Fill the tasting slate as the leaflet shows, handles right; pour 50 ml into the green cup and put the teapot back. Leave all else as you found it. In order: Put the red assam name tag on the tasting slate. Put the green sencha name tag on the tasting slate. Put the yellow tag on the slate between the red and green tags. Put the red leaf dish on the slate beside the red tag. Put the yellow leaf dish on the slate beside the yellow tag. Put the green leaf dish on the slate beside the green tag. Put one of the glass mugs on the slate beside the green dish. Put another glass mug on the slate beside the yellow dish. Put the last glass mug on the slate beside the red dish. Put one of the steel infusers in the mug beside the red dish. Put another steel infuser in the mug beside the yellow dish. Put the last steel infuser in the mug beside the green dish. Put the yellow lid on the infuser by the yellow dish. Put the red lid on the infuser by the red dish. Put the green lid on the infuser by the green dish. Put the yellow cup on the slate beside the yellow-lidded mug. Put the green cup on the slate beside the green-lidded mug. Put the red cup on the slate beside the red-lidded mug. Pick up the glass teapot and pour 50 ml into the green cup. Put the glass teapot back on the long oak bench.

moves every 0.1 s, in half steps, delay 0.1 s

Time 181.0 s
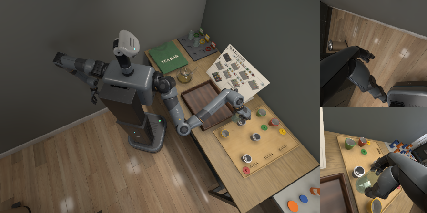C565 R617742352500600500594499466048t517513624i526578625m506578625r486542557e521732320 L327829421546585474588460526096t517513622i529394623m506393625r482393621e317693424

R464492609502474500500
R464492609502474502500e523502514
R466492609500476502500e531496515
R468490608500476502500e536498521
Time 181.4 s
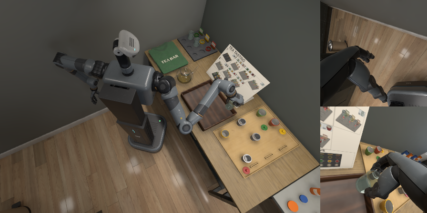C565 R609741375501600499599499484048t517513624i526578625m506578625r486542557e525733323 L327829421546585474588460526096t517513622i529394623m506393625r482393621e317693424

R470490610502476502500e542500528
R470490610502476500500e545498532
R472490610502476500500e547494536
R472490608500476500500
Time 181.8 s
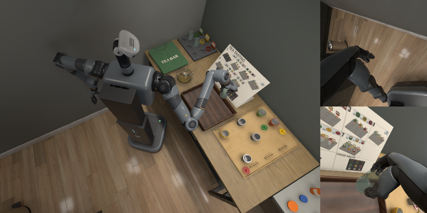C565 R602738398501600499600499502048t517513624i526578625m506578625r486542557e535732330 L327829421546585474588460526096t517513622i529394623m506393625r482393621e317693424

R474492610500474500500
R476492610502474502500
R476490610502476502500
R476490610502476500500e553476559
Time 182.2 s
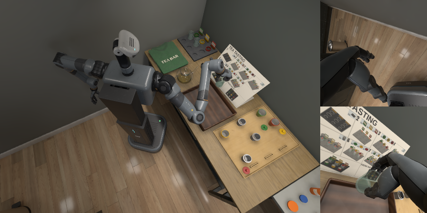C565 R597736422500600499598500520048t517513624i526578625m506578625r486542557e546730342 L327829421546585474588460526096t517513622i529394623m506393625r482393621e317693424

R478490613502476500500
R480490613502476500500
R480490611502474500500
R482490613502474500500
